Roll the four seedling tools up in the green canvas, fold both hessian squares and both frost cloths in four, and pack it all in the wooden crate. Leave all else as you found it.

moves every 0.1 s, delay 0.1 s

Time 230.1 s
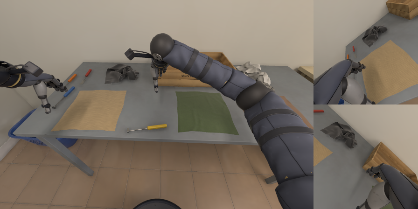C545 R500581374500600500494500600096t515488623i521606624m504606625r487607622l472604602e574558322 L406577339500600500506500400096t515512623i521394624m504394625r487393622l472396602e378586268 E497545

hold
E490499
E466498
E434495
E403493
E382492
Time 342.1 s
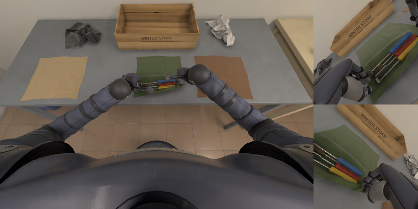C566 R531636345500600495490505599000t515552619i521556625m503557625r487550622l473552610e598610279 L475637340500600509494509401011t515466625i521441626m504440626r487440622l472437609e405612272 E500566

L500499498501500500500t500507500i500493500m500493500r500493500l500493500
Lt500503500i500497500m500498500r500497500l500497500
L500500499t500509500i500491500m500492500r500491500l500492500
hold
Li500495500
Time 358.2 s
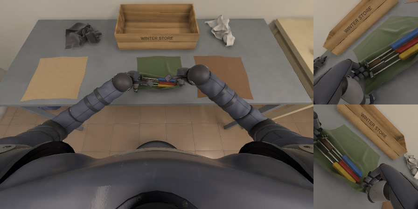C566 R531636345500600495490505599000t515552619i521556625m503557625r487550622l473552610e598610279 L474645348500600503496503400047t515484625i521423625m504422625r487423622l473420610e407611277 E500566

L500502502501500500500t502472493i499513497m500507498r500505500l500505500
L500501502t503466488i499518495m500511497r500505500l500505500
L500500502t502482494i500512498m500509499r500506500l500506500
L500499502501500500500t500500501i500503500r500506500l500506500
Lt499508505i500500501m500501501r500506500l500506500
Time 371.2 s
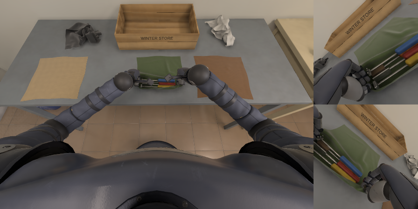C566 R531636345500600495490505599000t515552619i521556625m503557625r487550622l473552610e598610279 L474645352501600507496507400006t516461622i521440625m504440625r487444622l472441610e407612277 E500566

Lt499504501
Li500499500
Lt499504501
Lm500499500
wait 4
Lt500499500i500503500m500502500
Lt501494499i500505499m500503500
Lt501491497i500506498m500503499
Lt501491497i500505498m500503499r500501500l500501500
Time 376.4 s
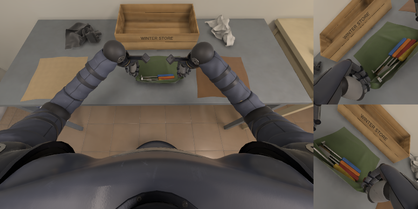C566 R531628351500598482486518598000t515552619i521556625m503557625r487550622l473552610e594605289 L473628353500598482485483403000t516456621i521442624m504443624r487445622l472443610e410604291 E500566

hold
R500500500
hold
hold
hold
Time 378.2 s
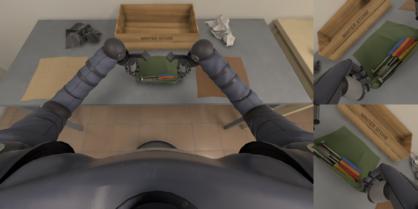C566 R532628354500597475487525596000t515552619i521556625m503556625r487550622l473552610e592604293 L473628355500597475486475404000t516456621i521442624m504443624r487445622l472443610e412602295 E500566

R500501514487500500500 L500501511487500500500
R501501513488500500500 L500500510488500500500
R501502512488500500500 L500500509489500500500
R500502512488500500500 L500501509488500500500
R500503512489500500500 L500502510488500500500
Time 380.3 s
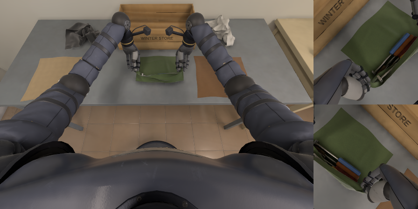C566 R532632366500574433486566574000t516552619i521556625m505557626r487550622l473552610e574592311 L473631365500574433485434426000t515456621i521442624m504443624r487445622l472443610e429591311 E500566

hold
hold
hold
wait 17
R500502505499500500500 L500502504499500500500
R500504510498500500500 L500504508498500500500
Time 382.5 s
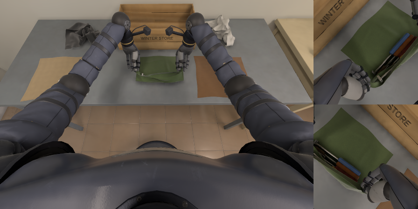C566 R532632367500574433486567573000t516552619i521556625m504557626r487550622l473552610e573591312 L473631365500574433486433427000t515456621i521442624m504443624r487445622l472443610e429591312 E500566

R500505511498500500500 L501505510498500500500e506490508
R500505510498500500500e494489509 L501506509498500500500e504489508
R500505509e496488508 L500506508e504491506
R501505508e496490506 L499506507e504493505
R500506507500500500500e495494504 L499506506e505495504
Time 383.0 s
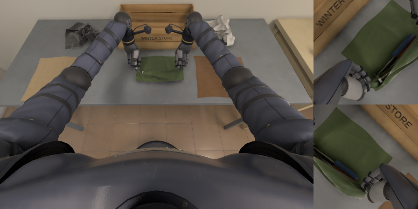C566 R532635372500572430486569571000t516552619i521556625m504557626r487550622l473552610e570586316 L473634370500572431485431429000t515456621i521442624m504443624r487445622l472443610e432586316 E500566

R500507506 L500507506
R500507505 L501508506
R500507505 L500508505
R500508504 L500509504
R500508503 L500509503
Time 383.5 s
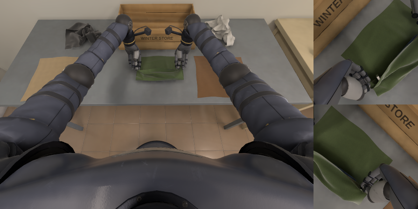C566 R532639375500572430486569571000t516552619i521556625m504557626r487550622l473552610e566584318 L473639373500572431485431429000t515456621i521442624m504443624r487445622l472443610e436584317 E500566

R500505502
hold
L500500500
hold
hold
R500501498501500500500 L500502498
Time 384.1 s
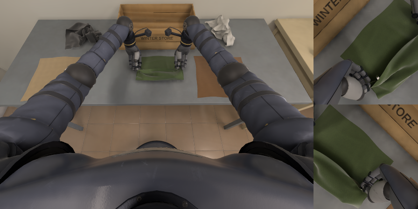C566 R532641375500572430486569571000t516552619i521556625m504557626r487550622l473552610e565584318 L473640373500572431485432429000t515456621i521442624m504443624r487445622l472443610e437584317 E500566

R500502497502500500500 L500503496502500500500
R500503496502500500500 L500503495
R500502496502500500500 L500502496502500500500
R500501498 L500502498
L500501499
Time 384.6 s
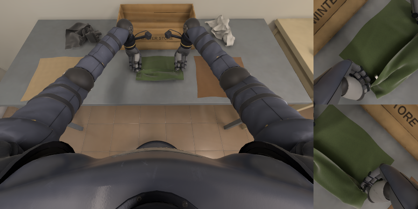C566 R532642374500574433486566573000t516552619i521556625m504557626r487550622l473552610e568587316 L473642372500574433486434427000t515456621i521442624m504443624r487445622l472443610e434587315 E500566

hold
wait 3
Rt505525484
Rt503516491i499483492m500490495r500502500l499502500 Lt501499500i500502500m500499501r500498500l500498500
R500500500501500500500t501496501i500495497m500499498r500508500l499508500 L500499500501500500500t500507502i500498501m500496501r500494500l500494500
R500499499502500500500t500484505i500502500m500502499r500508500l499508500 L499499500502500500500t500513503i500495501m500493501r500491500l500492500
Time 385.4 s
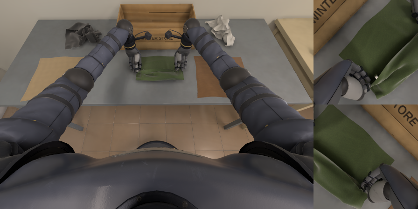C566 R532642374500574433486566574000t515552619i521557625m503557625r487553622l472555609e568587316 L473642372500575433485434426001t515458622i521442625m504442625r487443622l472441610e434588315 E500566

R501498499502500500500t500475506i500508501m501509500r500509499l500508500 L499498499502500500500t500514503i500493501m500493501r500491500l500493500
R500497500503500500500i500504500m500506500r500505500l501505500 L500498499502500500500t500508501i500496500m500497500r500496500
R500497500503500500500t500486501i500508500m500508500r500509500l500508500 L500498500503500500500t500506500i500496500m500496500r500496500l501495500
R500497499503500500500t500497500i500503500m500502500r500505500l500505500 L499497500504500500500t500503500m500498500
R501493500505500500500t500497500i500506500m500504500r500506500l500506500 L499492500505500500500t500504500i500496500m500496500r500496500l500496500
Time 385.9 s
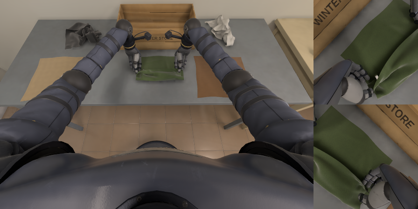C566 R532641374500578437486563577023t515526624i521564625m504566625r487565621l472566610e571588314 L473641372500578437485438423022t515472624i521435625m504434625r487434622l473432610e431589314 E500566

R502488501507500500500i500504500m500503500r500504500l501505500 L499487501507500500500t500504500i500496500m500497500r500497500l500497500
R503482503510500500500t500498500i500504500m500503500 L498482504510500500500m500497500l500497500
R503479505512500500500t500497500i500503500m500503500r500503500l500503500 L497479506512500500500t500503500i500497500m500497500r500497500l500497500
R502483507513500500500t500498500 L498483508513500500500
R500490509514501500500t500497500i500502500m500503500r500503500l500502500 L499491510514499499500t500502500i500498500m500498500r500497500l500498500
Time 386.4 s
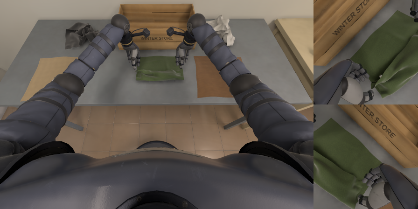C566 R533633377500588452486547587031t515524624i521570625m504570625r487571621l473573610e578590311 L472633375499588452486453413032t515476624i521430625m504430625r487429622l473427610e424590311 E500566

R499496512515501500500 L500497514515499500500t500502500
R498500516516501500500t500498500i500502500m500502500r500502500l500502500 L502499517516499500500t500502500i500498500m500498500r500498500l500498500
R498501519517501499500 L504501519517499500500t500502500
R498501520518501499500t500498500i500502500m500501500r500501500l500502500 L505501521518499500500t500502500i500498500m500498500r500499500l500498500
R497501519517501500500m500501500r500501500 L506501520517499500500e498504497
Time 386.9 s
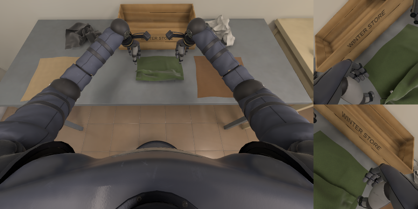C566 R532632387500599484488516598037t515521624i521573625m504573625r487574621l472575610e583594307 L473632386500599485487485402038t515479624i521427625m504427625r487426622l472424610e420593307 E500566

R497501518515501500500m500501500r500501500 L506502518514499500500m500499500r500499500
R498502515511501500500e501502498 L504501515511499500500t500501500
R498503510508501500500 L503502510508499500500
R499501505 L502501505505499500500
L501500501502500500500
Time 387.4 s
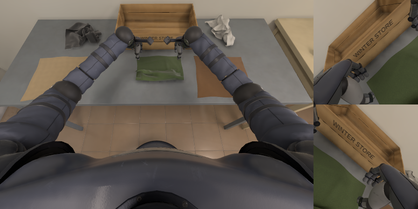C566 R531633395500600503490497599039t515520624i521574625m504574625r487575621l473576610e583596306 L475633394500600503489502401040t515480624i521426625m504426625r487425622l472424610e421594306 E500566

hold
hold
R499509504500499500500t500501500r500499500l500499500 L500510503500501500500t500499500r500501500l500501500
R498519507500497500500r500498500 L502519505500502500500t501495500i500502500m500501500r500502500
R498521506t500505499i500498500m500499500 L502520505500502499500t500498500m500502500
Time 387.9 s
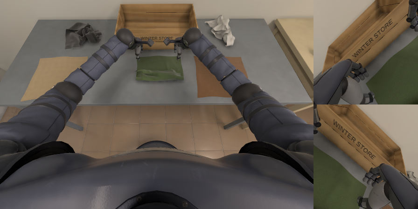C566 R531635396500600503489497599039t515520624i521574625m504574625r487574621l473576610e582596306 L476635395500600503488503401039t515480624i521426625m504426625r487426622l472424610e421595306 E500566

R499517504501499501500t500501500m500498500 L501517503500502499500t500496500i500502500
R499513502501499500500t500505500i500497500m500499500 L501514501t500501500
R500511500t500499500i500499500m500499500 L501511500
R500509499500500500500t500498500i500501500 L500508500
R500507500i500501500 L500507500
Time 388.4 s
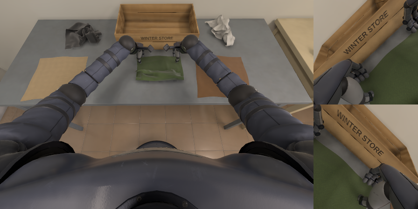C566 R530644398500600503486497599034t515523624i521572625m504572625r487573621l472575610e579598305 L476644396501600503485503401035t515478624i521428625m504428625r487427622l472425610e424597305 E500566

R500504500 L500504500
hold
hold
hold
Rt501502500i500499500r500494500l500494500 L499502499t501498500i500501500m500501500r500506500l500507500
R500503499t501506499i500496499m500499499 Lt501494499i500503499m500502499
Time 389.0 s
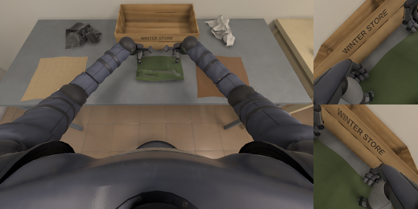C566 R530644398500600503486496599035t515522624i521572625m504572625r487571621l472574610e579598305 L476645396501600503485504401034t515477624i521428625m504428625r487429622l472426610e424598305 E500566

Rt501511498i500494499m500497499 L500502499t501490498i500505499m500503499
R500502499501500500500t501509499l500498500 L500502499501500500500r500502500
R501502499t501509498i500496499m500497500r500499500l500498500 Lt501491499i499504500m500503500l500501500
Rt500504500i500498500r500498500l500498500 Lt500497500r500502500l500502500
R500501499t500506499i500497500m500497500r500497500l500497500 L500500499501500500500t500494499i500504500m500503500r500503500l500503500
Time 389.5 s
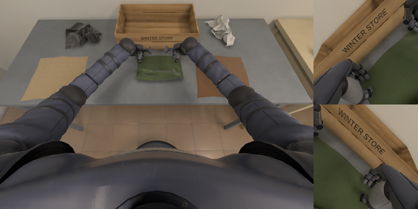C566 R530645397500600504486496599019t516533622i521565624m504569624r487566621l472568610e580599305 L476645395501600504485504401019t516467622i521434624m504432624r487434622l472432610e424598305 E500566

R500501499501500500500t500502500i500498500 Lt500497500m500503500r500504500l500503500
Rt500505499i500496500m500497500r500497500l500497500 L500500499501500500500t500495499i500504499m500504500l500503500
R501501499501500500500t500505499i500496499m500497500 L500500499t500495499i500504499m500504500r500503500l500503500
Rt500506499i500496499m500497500r500498500l500497500 Lt500494498i500504499r500503500l500503500
Rt500505499i500497500m500497500r500497500 Lt500496499i500503500m500502500
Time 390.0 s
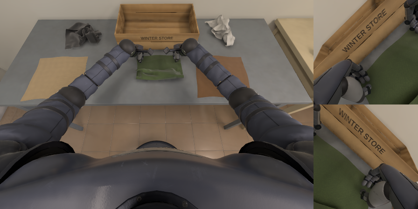C566 R530645397499600506486494599008t516539621i521560624m504564624r487562621l472564610e580599304 L476645395501600506486506401007t516460621i521440623m504437624r487439622l472437610e423599304 E500566

R500500500i500498500m500497500l500498500 Lt499509503i500495502m500499501
Rt500503500i500497500m500497500r500497500l500497500 Lt499504502i500497501m500501500r500501500l500501500
Rt499489503i500504501m500501501r500503500l500503500 Lt499509503i500497501m500499501r500497500l500497500
Ri500505502 Lt499507502
Rt499490503 Lt499508502
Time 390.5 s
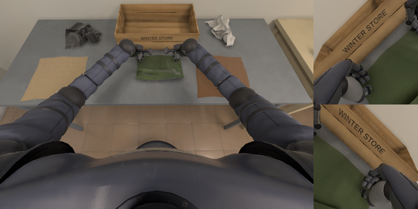C566 R530645397499600506486494599007t515539622i521560624m504562625r487561621l472563610e580599304 L476645395501600506486506401011t515464623i521438625m504438625r487439622l472437610e423599304 E500566

Rt500492502 Lt500508502
Rt500493502
Rt500493502 Lt500507501
hold
Rt500494501
hold
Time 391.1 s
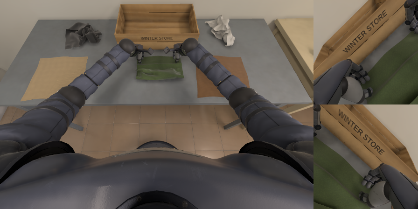C566 R530644397499600506486494599016t515532624i521562626m504563625r487563621l472565610e580599304 L476644395501600506486506401018t515470624i521437625m504437626r487437622l472435610e423599304 E500566

hold
R500499499 L500498500
R500493499t500495501i500501500r500501500 L500492499r500499500l501499500
R501491500 L499491500t500500501
R500493500t500501500i500502500m500502500r500502500l500502500 L499494500t500499500i500498501m500498500r500497500l500497500
R500497500t500501499i500502500m500503500r500502500l500503500 L500497500t500499499i500497500m500497500
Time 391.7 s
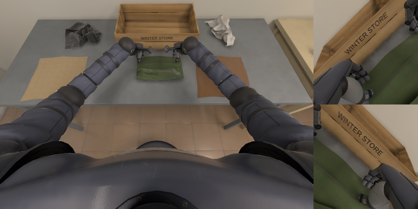C566 R530642396499600506486494599021t515526625i521563626m504563625r487564621l472565610e581599304 L476642395501600506485506401021t515474625i521437625m504437626r487437622l473434610e422598304 E500566

R500498500499500500500t500502499m500502500l500502500 L500498501t500498499i500499500m500499500r500499500l500500499
Rt500497500i500505500m500505501r500505500l500505500 L501499501499500500500t500503500i500495500m500495500r500495500l500496500
R499499500499500500500t500499500i500502500m500501500r500502500l501501500 L501499501498500500500t500501500i500498500m500499500r500499500l500498500
R499499499498500500500t500492500i500508500m500508500r500508500l501508499 Lt500508500i500492500m500491500r500492500l500491500
L500500501498500500500t500507500i500493500m500493500
